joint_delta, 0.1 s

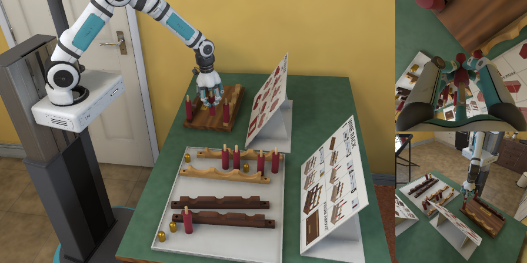R joints -42 38 100 -9 39 45, 492 362 162, 10 -3 -99, 99 6 10, 21, tips 0 -18 145, 18 -6 145, 11 15 145, -11 15 145, -17 -6 146. Torso joints 819. Base. Camera 1023 -928 1043, -34 73 -60, 92 38 -7

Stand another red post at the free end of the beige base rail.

R453522454508527538499t500529479i461513465m476467466r524467466l540512464
